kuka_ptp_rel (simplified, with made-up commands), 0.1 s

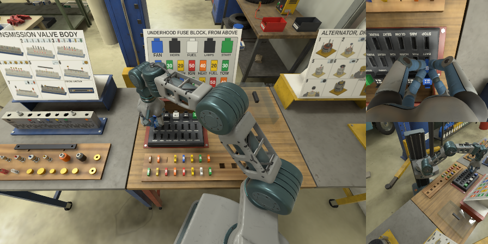R joints -12 -68 42 64 1 73 5, 310 516 87, 1 0 -100, 28 96 0, 12, tips 0 -15 156, 15 0 157, 0 16 156, -14 0 156. Torso joints 574. Base. Head 29 54. Camera 4 199 676, 51 28 -81, 48 -88 0

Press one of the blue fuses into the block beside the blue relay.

PTP_REL {A1 0.14, A2 -0.10, A3 0.48, A4 0.31, A5 -0.11, A6 -0.76, A7 0.07}
GRIP(0.0)
